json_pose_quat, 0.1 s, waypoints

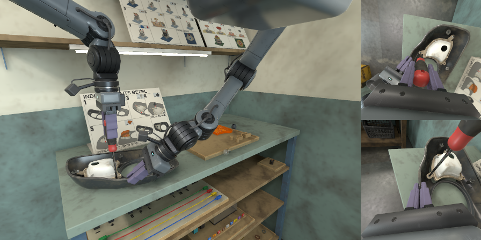R 278 197 896, 44 63 -65, 90 -22 38, 6. L 329 234 1039, 0 4 -100, 100 -4 0, 32. Base. Camera -224 364 1217, 79 -55 -26, -58 -82 -2
{"right": {"position": [0.278, 0.197, 0.896], "rotation": [0.090, -0.666, -0.616, -0.410], "gripper": 0.006}, "left": {"position": [0.329, 0.234, 1.039], "rotation": [0.012, -0.719, -0.694, -0.013], "gripper": 0.032}, "base": [0.000, 0.000, 0.000]}

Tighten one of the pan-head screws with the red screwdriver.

{"right": {"position": [0.280, 0.196, 0.895], "rotation": [0.086, -0.665, -0.618, -0.411], "gripper": 0.000}, "left": {"position": [0.329, 0.235, 1.036], "rotation": [0.010, -0.794, -0.608, -0.016], "gripper": 0.000}}
